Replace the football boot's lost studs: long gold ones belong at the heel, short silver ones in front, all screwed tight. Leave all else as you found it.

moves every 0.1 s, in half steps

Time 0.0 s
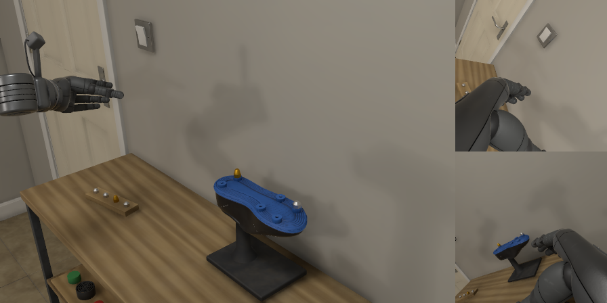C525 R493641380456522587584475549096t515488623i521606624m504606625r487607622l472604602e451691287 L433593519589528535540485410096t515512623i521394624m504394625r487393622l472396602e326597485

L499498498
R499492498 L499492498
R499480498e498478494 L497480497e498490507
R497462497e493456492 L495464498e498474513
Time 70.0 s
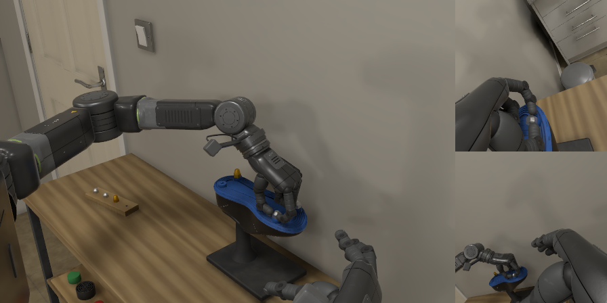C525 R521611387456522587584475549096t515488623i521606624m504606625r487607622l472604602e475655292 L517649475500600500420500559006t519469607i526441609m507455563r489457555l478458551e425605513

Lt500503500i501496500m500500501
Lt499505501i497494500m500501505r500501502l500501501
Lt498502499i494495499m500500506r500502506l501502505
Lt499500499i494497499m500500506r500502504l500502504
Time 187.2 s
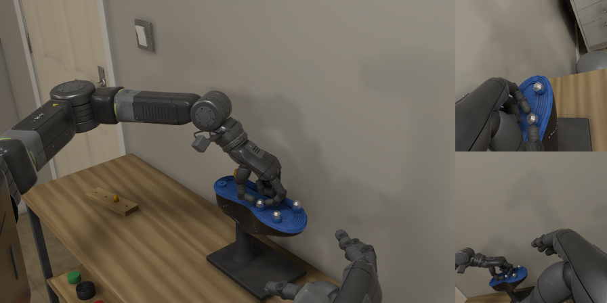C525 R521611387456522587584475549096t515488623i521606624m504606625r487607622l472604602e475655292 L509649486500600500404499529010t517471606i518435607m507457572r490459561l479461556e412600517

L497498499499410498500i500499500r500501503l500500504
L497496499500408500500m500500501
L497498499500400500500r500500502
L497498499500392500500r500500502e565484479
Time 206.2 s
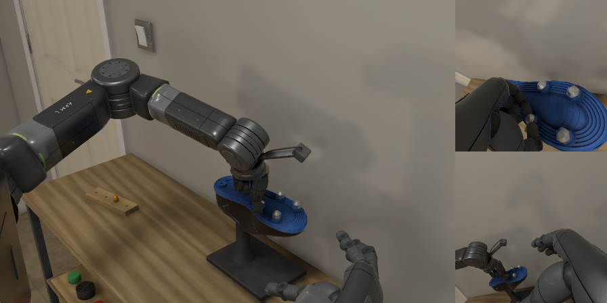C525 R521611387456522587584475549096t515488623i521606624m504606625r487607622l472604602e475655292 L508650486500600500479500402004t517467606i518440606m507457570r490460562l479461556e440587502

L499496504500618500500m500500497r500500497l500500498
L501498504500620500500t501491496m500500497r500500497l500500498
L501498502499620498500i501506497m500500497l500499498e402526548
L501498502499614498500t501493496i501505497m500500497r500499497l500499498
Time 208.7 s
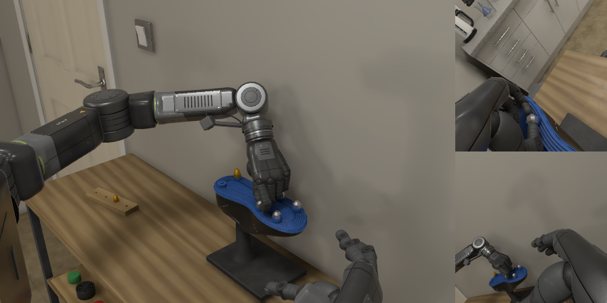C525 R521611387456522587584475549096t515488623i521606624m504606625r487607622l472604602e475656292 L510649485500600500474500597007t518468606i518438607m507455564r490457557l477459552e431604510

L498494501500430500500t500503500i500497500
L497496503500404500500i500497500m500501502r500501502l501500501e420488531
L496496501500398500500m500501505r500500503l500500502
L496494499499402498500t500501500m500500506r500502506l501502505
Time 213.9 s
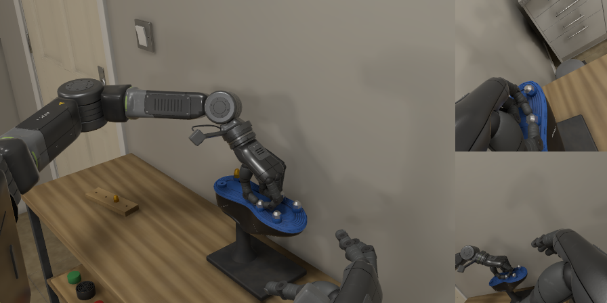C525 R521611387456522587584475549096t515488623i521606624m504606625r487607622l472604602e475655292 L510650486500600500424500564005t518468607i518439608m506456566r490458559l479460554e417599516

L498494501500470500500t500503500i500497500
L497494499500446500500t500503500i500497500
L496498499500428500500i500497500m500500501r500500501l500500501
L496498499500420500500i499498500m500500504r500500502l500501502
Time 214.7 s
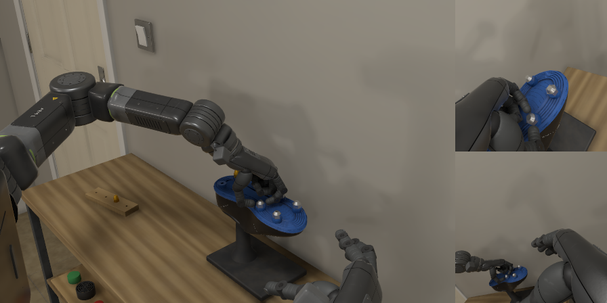C525 R521611387456522587584475549096t515488623i521606624m504606625r487607622l472604602e475655292 L509650486500600500403500476011t517472606i517435608m506456573r490458563l479462558e414596516

L500498500502450499500
L499498498r500501501l500499501
Lr500501501
L497498499500500500500l500499501
Lr500501501l500500501
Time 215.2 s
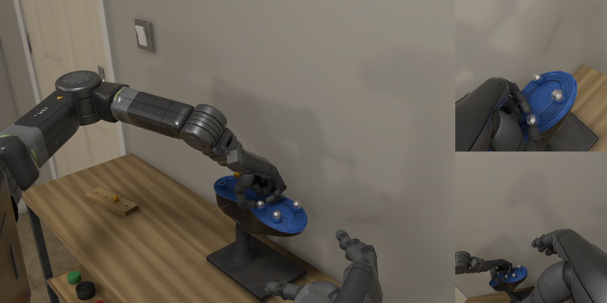C525 R521611387456522587584475549096t515488623i521606624m504606625r487607622l472604602e475655292 L509650486500600500408501461011t517472606i517435608m506456574r490459564l479461559e417595515

Lt500495500i500504500r500501502
L497498499500502500500i500505500
L497498499500504500500
L497498499500506500500t500502500i501505500
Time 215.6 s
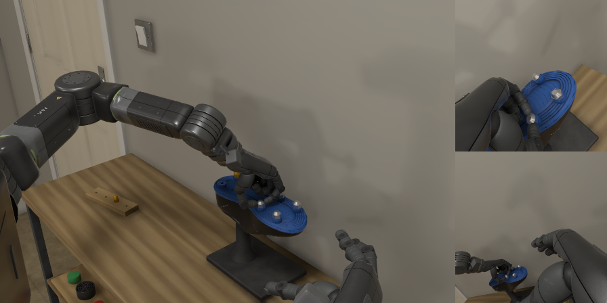C525 R521611387456522587584475549096t515488623i521606624m504606625r487607622l472604602e475655292 L509650486500600501407500463005t517468607i518439608m506456574r490460566l479461560e417595516

L499496498500506500500i501505500
L499498498500508500500t500501499i500501499
L499498498500512500500t501495498i501505497m500500498r500500498l500500498
L497498499500518500500t501489495i501508494m500500497r500500497l501500497
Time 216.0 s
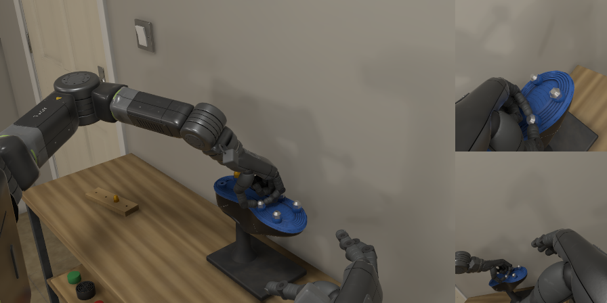C525 R521611387456522587584475549096t515488623i521606624m504606625r487607622l472604602e475655292 L509650486500600500405500469005t518468606i518441607m507456573r490460565l478461559e416595516

L497496499500526500500t501488495i502510494m500500497
L499496498500540500500i502510494m500500497r500500497l501499497
L499496498500552500500t501488495i503512494m500500497r500500497
L499496498499556498500m500500497l501500498
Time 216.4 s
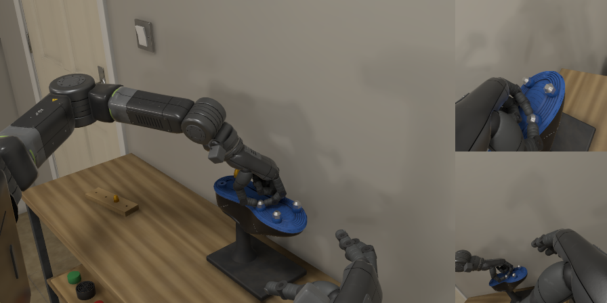C525 R521611387456522587584475549096t515488623i521606624m504606625r487607622l472604602e475655292 L509650487500600500400500498003t518467606i521441608m507456569r490460561l479460555e413597517

L499496496499556498500i502513493m500500497r500500497l500500498
L498498494500552500500
L498498494500550500500t501489494m500500497r500499497l500500498
L498498494500548500500
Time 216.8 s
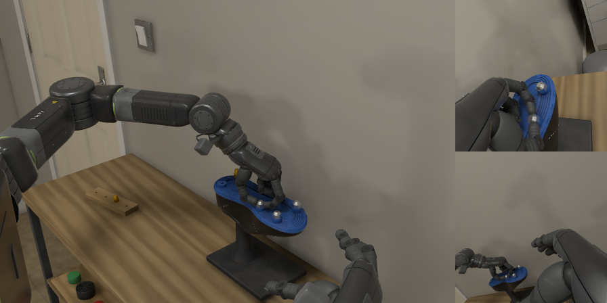C525 R521611387456522587584475549096t515488623i521606624m504606625r487607622l472604602e475655292 L510649487500600500405500533004t519467607i524441609m507456566r490459558l479460553e412599517

L496498495500544500500m500500497r500499498l500499498
L496498495500538500500
L497498497500530500500
Lt500488493m500499499r499499499l500499499
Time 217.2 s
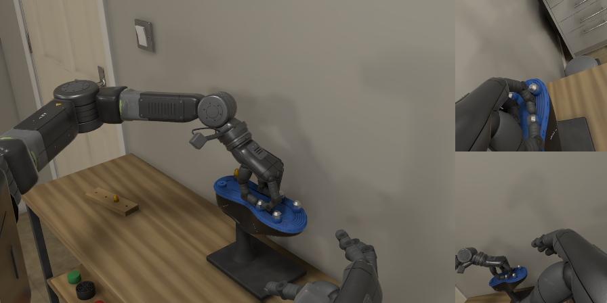C525 R521611387456522587584475549096t515488623i521606624m504606625r487607622l472604602e475655292 L510649486500600500416501554004t519468607i524441609m507456563r490459557l478459552e414600517

hold
hold
Lt500492496i496509494
Lt500499499i499502499
L497498499502502499500t501501500i501500500m500501500
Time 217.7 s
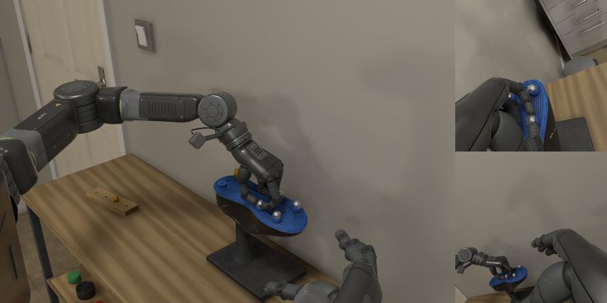C525 R521611387456522587584475549096t515488623i521606624m504606625r487607622l472604602e475655292 L510649486500600500416501555005t519467607i523440609m507455563r490458556l478459551e415600517

Lt501502500i502499500
Lt500503501i501498500
L499498498t500504501i501497500
L499498498t499504500i498495500m500500505r500500502l501502502
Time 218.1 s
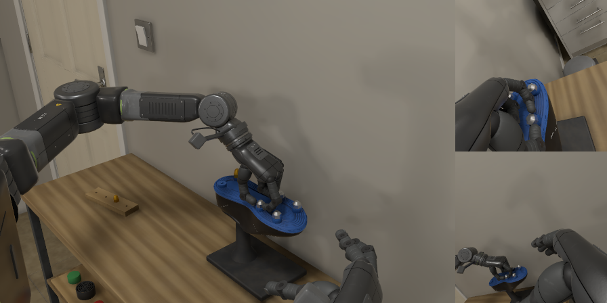C525 R521611387456522587584475549096t515488623i521606624m504606625r487607622l472604602e475655292 L510650486501600500417500555009t520471608i525438609m507456563r490458556l478459551e415600517

Lt498501499i496496499m500501507r500502506l501502505
Li495497499m500501507r500500505l500501504
Li496499499m500500506r500501503l500501503
Lm500499504r500500502l500500502
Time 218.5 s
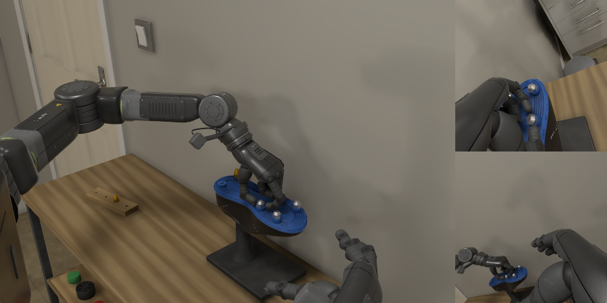C525 R521611387456522587584475549096t515488623i521606624m504606625r487607622l472604602e475655292 L510650486501600500416500555011t518472607i519434608m507457572r490459562l478461556e415600517

Li498500500m500499503r500500502
Lr500500502l501500502
Lr500500502
Lr500500502l500500502
L497498499500498500500r500500502l500500502
L497498499500480500500e494488502
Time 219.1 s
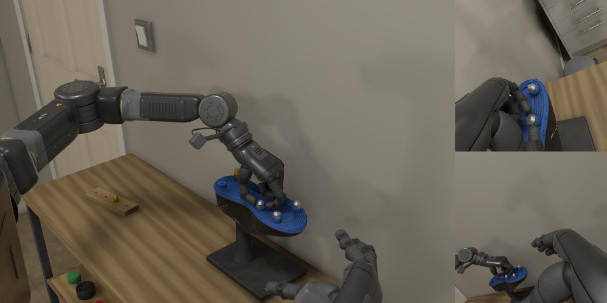C525 R521611387456522587584475549096t515488623i521606624m504606625r487607622l472604602e475655292 L510650486501600500416500555011t518472607i518434608m507456574r490459565l478461559e415600517

L497498499500460500500r500501501
L497494499500450500500
L497496499500454500500
L497496499499470498500
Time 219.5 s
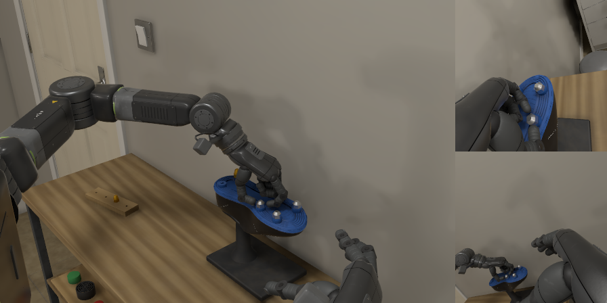C525 R521611387456522587584475549096t515488623i521606624m504606625r487607622l472604602e475655292 L510649486500600500404500528011t518472607i518434608m507456574r490460566l478461560e412598517

hold
hold
hold
L499498498t500495500i500505500
L499498498501502502500
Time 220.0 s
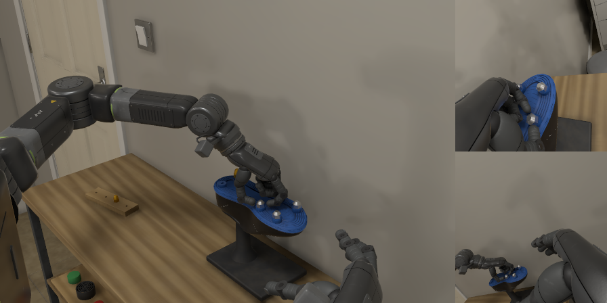C525 R521611387456522587584475549096t515488623i521606624m504606625r487607622l472604602e475655292 L510650486501600500403501523010t518471607i518435608m507456574r490460566l478461560e412598517

Li501505500
L499498498500504500500t500501500i501505500
Lt500503500i501505500
L499498498500506500500t500500499i500502499
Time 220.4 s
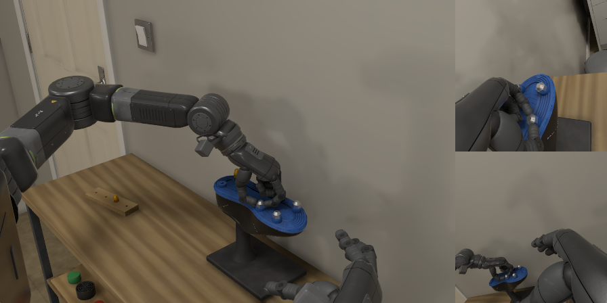C525 R521611387456522587584475549096t515488623i521606624m504606625r487607622l472604602e475655292 L510650486500600500403500525006t518469607i518441609m507456574r490460566l478461560e412598517

L499498498500508500500t501493496i501507495m500500498r500499498l501500498
L497498499500514500500t501487494i502511492m500500497r500500497
L497498499500518500500t501486493i502512492m500500497l501500497
L499498498500522500500t501486493i503514492m500500497r500500497l501500497
